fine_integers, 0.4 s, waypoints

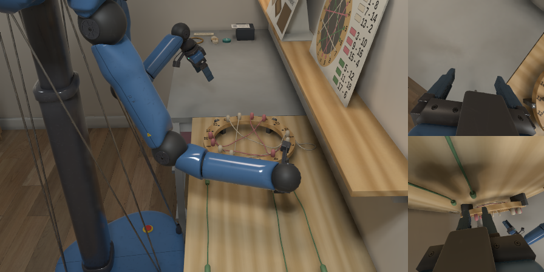R 527 -238 820, 12 79 -60, -99 15 0, 28. L 388 404 904, 42 20 -89, 37 -93 -3, 94. Base. Camera 215 -1175 1578, 9 84 -53, 99 -12 -2
52651,-23840,81955,-15210,17692,7610,2778,38754,40352,90355,-28906,-5388,-7025,9400,0,0,0

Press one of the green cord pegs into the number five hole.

52651,-23840,80755,-15226,17688,7587,2778,38791,40341,90371,-28905,-5387,-7019,9400,-5,-2,3
